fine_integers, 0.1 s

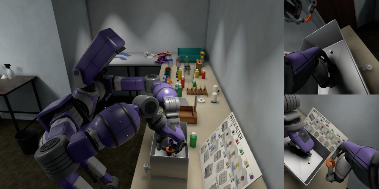R 496 -269 308, -10 -2 -99, 98 18 -10, 16, tips 17 25 107, 17 68 108, 6 44 65, -10 42 58. L 497 -128 177, -3 13 -99, -26 96 14, 16, tips 17 -25 106, 17 -68 109, 6 -45 64, -10 -42 57. Base. Camera 507 -847 818, -16 89 -43, 99 16 -4
49598,-26910,30821,-19738,-23591,1209,1615,1689,2489,10669,1741,6773,10784,642,4435,6474,-980,4195,5760,49736,-12787,17729,4051,-30913,-2139,1610,1694,-2520,10639,1698,-6789,10866,605,-4470,6410,-1000,-4197,5692,0,0,0

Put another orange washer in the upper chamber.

49591,-26906,30826,-19715,-23622,1221,125,1680,2682,10543,1819,6351,10644,638,4436,6550,-982,4197,5751,49665,-12857,17529,4068,-30932,-2117,160,1682,-2759,10496,1747,-6352,10706,605,-4472,6402,-998,-4200,5685,5,3,0
